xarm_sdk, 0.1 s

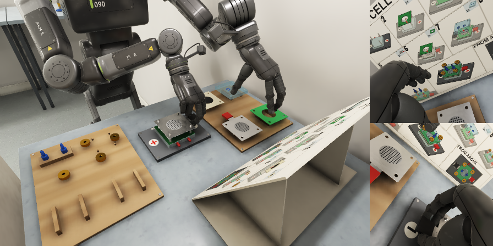R 485 64 47, 1 -3 -100, 100 2 1, 20, tips 17 28 124, 25 63 126, 6 63 125, -10 43 56, -22 42 51. L 607 171 144, 0 0 -100, -98 -20 0, 96, tips 15 12 123, 21 -106 124, 4 -106 125, -13 -107 122, -28 -104 102. Base. Camera 889 -249 446, -63 45 -64, 56 83 3
right.set_servo_cartesian([485.2, 63.8, 47.4, 179.4, 2.0, 91.1])
right.set_gripper_position(177)
right.move_thumb(16.8, 28.4, 124.2)
right.move_index(24.6, 63.4, 125.6)
right.move_middle(6.4, 63.2, 125.1)
right.move_ring(-10.3, 43.0, 56.1)
right.move_little(-21.9, 41.7, 51.2)
left.set_servo_cartesian([606.6, 170.9, 143.6, -179.9, -0.2, -78.4])
left.set_gripper_position(850)
left.move_thumb(15.1, 12.0, 123.1)
left.move_index(21.1, -105.7, 124.2)
left.move_middle(4.0, -106.2, 125.3)
left.move_ring(-12.5, -106.9, 121.5)
left.move_little(-28.1, -104.4, 102.2)
base.move(0.0, 0.0, 0.0)

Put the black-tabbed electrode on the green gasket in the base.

right.set_servo_cartesian([485.1, 64.6, 46.9, 179.4, 2.1, 91.1])
right.set_gripper_position(48)
right.move_thumb(19.7, 58.4, 112.1)
right.move_index(21.6, 46.8, 119.9)
right.move_middle(5.4, 47.9, 118.1)
right.move_ring(-10.4, 43.3, 56.0)
right.move_little(-21.3, 41.3, 51.5)
left.set_servo_cartesian([606.6, 171.1, 143.6, -179.9, -0.2, -78.5])
left.move_thumb(15.0, 11.9, 123.1)
base.move(0.0, -0.2, 0.0)
